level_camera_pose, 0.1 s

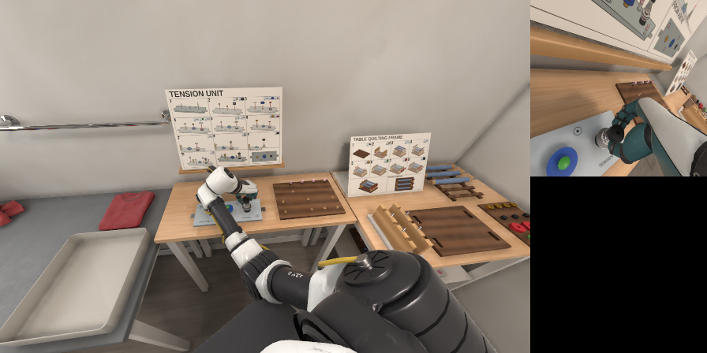R -76 597 506, -1 100 0, 71 1 70, 25, tips 15 26 124, 24 66 125, 6 66 125, -10 41 57, -22 41 51. Base. Head -37 41. Camera 1483, 1 67 74, 100 -1 0
R481649376499600500571501570025t500500500i500500500m500500500r500500500l500500500 B500500500 E500500

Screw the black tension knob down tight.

R481649376500600500583500556011t500500499i500500499m500500499r500500501l500499501
